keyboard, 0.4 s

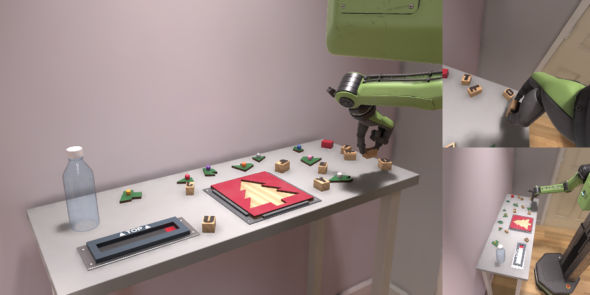R 401 409 1136, -2 98 20, 93 -6 35, 17, tips 15 24 124, 15 69 126, 6 43 64, -10 42 57. Base. Camera 491, -1 33 94, 100 3 0

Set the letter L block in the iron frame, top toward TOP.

> a1 f11 s24 k3 q14 l1 x15 middle 0 1 -1 ring 0 1 -1
